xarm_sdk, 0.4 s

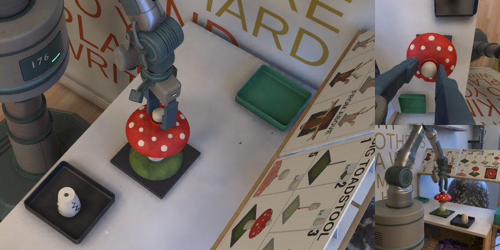R 537 15 212, 0 1 -100, -98 21 1, 42. Camera 997 -574 1317, -29 46 -84, 77 63 8
arm.set_servo_cartesian([536.7, 14.9, 212.4, 179.7, 0.4, -102.4])
arm.set_gripper_position(399)

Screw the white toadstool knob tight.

arm.set_servo_cartesian([541.9, -1.8, 213.0, 180.0, 0.5, -46.4])
